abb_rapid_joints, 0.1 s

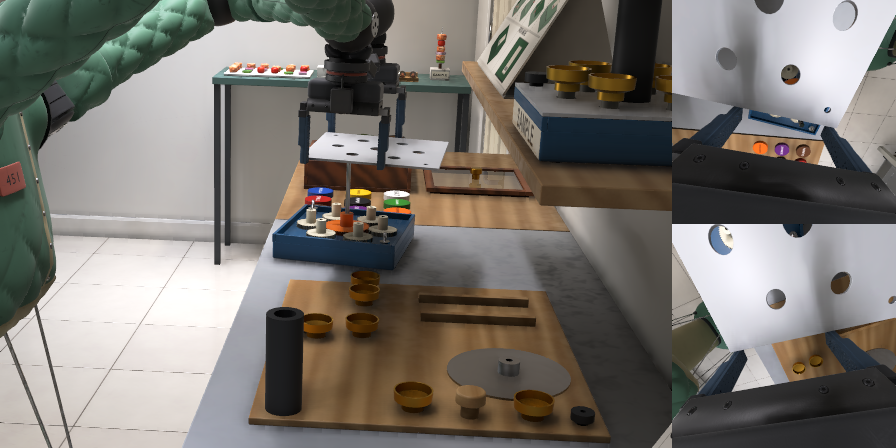R joints 129 18 -114 108 -56 72 173, 641 80 222, -1 -2 -100, 99 -12 -1, 110. L joints 127 59 -114 116 108 -90 -44, 668 318 224, 1 2 -100, -99 12 0, 110. Torso joints 529. Base. Camera 712 -1442 547, -5 96 -27, 100 6 3
T_ROB_R: MoveAbsJ [129.1,17.8,-114.4,107.9,-56.3,72.4,173.1], vmax, fine, tool0;
T_ROB_R: g_MoveTo 110.0;
T_ROB_L: MoveAbsJ [126.9,58.9,-114.4,115.9,108.3,-89.9,-44.0], vmax, fine, tool0;
T_ROB_L: g_MoveTo 110.0;
Set_torso [529.4];
Set_base [0.0,0.0,0.0];

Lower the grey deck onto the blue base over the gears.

T_ROB_R: MoveAbsJ [134.1,12.3,-116.5,106.6,-50.1,67.6,173.7], vmax, fine, tool0;
T_ROB_R: g_MoveTo 109.8;
T_ROB_L: MoveAbsJ [128.8,63.4,-113.8,116.3,109.3,-92.9,-47.6], vmax, fine, tool0;
Set_torso [530.4];
Set_base [0.1,0.0,0.0];
